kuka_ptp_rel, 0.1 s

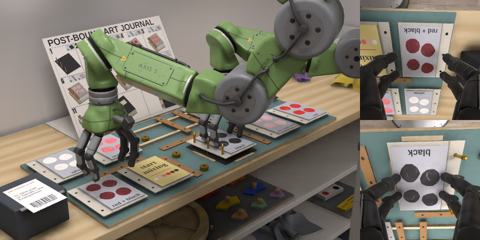R joints -30 -16 41 74 138 123 78, 395 -14 44, 0 0 -100, 0 100 0, 67, tips 18 -40 147, 18 43 147, -18 43 147, -18 -43 147. L joints 25 -20 46 80 50 -134 -65, 400 344 84, 0 0 -100, 1 100 0, 76, tips 18 46 147, 18 -46 147, -18 -46 147, -18 46 147. Torso joints 776. Base. Camera -495 939 626, 69 -62 -38, -67 -74 -2

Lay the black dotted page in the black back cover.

R: PTP_REL {A1 -0.12, A2 0.23, A3 -0.46, A4 -0.17, A5 0.36, A6 -0.63, A7 0.48}
R: GRIP(52.1)
L: GRIP(76.2)
